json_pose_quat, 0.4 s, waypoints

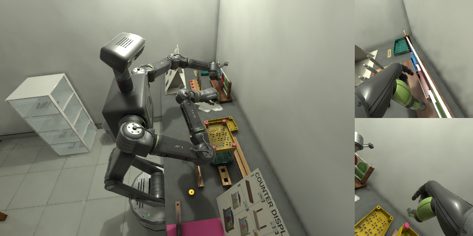R 457 91 286, 52 14 -84, 81 23 54, 13, tips 15 27 125, 15 67 126, 7 43 74, -10 40 66, -21 39 59. L 609 561 98, 36 -5 -93, 4 -100 7, 57, tips 15 3 125, 15 -94 126, 7 -45 63, -10 -43 56, -22 -41 51. Base. Camera 230 -675 925, 0 72 -69, 99 -8 -8
{"right": {"position": [0.457, 0.091, 0.286], "rotation": [0.174, 0.579, 0.765, 0.223], "gripper": 0.013, "thumb": [0.015, 0.027, 0.125], "index": [0.015, 0.067, 0.126], "middle": [0.007, 0.043, 0.074], "ring": [-0.010, 0.040, 0.066], "little": [-0.021, 0.039, 0.059]}, "left": {"position": [0.609, 0.561, 0.098], "rotation": [0.032, 0.983, 0.025, 0.181], "gripper": 0.057, "thumb": [0.015, 0.003, 0.125], "index": [0.015, -0.094, 0.126], "middle": [0.007, -0.045, 0.063], "ring": [-0.010, -0.043, 0.056], "little": [-0.022, -0.041, 0.051]}, "base": [0.000, 0.000, 0.000]}

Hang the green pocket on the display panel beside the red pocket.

{"right": {"rotation": [0.174, 0.579, 0.765, 0.222], "gripper": 0.012, "middle": [0.007, 0.043, 0.073], "ring": [-0.010, 0.040, 0.065], "little": [-0.020, 0.039, 0.059]}, "left": {"position": [0.578, 0.532, 0.133], "rotation": [0.025, 0.982, 0.020, 0.185], "gripper": 0.064, "thumb": [0.015, 0.007, 0.124], "index": [0.015, -0.101, 0.125], "middle": [0.007, -0.044, 0.072], "ring": [-0.010, -0.041, 0.063], "little": [-0.021, -0.039, 0.057]}}
